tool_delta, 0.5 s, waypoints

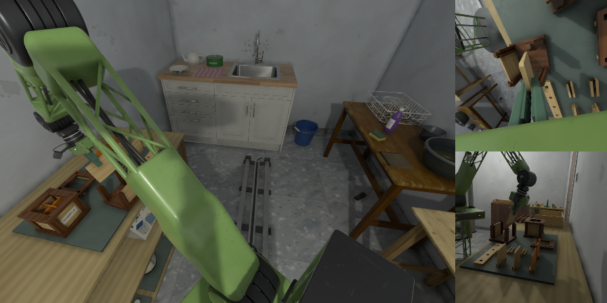R -550 577 583, 32 94 -11, -89 34 31, 5. Base. Camera 767, 0 64 76, 100 0 0

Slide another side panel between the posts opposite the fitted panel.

R500506513500500500495 B500500500
